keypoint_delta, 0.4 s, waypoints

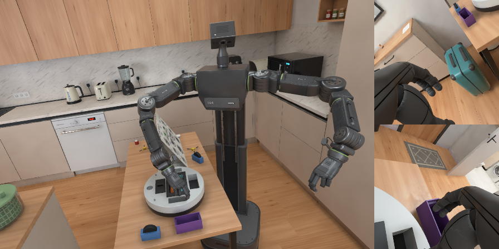R -103 702 782, 0 100 1, 72 1 -69, 60, tips 13 3 104, 20 76 105, 5 76 105, -9 34 55, -18 33 49. L 437 596 649, 0 100 0, 91 0 42, 45, tips 12 -10 105, 20 -68 106, 5 -68 105, -9 -34 55, -18 -33 50. Base. Camera 1661, -4 41 91, 99 11 0

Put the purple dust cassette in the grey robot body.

R518502430531500523469499474t500500500i500499499m500500500r500500500l500500500 L500500500504500502496500498t500500500i500500500m500500500r500500499l500500500 B500500500
